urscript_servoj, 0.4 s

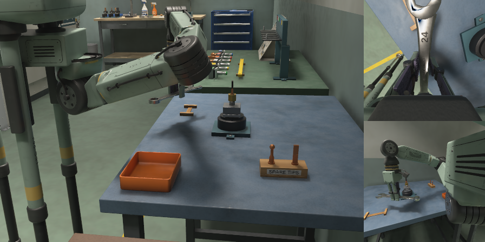R joints 30 106 -64 127 119 -101 47, 490 201 970, -1 -1 -100, 82 -57 0, 23. Torso joints 603. Base. Camera 564 -1074 1292, -5 95 -32, 100 4 -2
servoj([0.5297, 1.8461, -1.1138, 2.2102, 2.0781, -1.7587, 0.8243])
rq_move(207)
set_torso([0.603])
set_base([0.000, 0.000, 0.0000])

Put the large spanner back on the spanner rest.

servoj([0.2745, 1.8068, -1.2632, 2.0359, 1.9260, -1.7271, 0.5301])
rq_move(255)
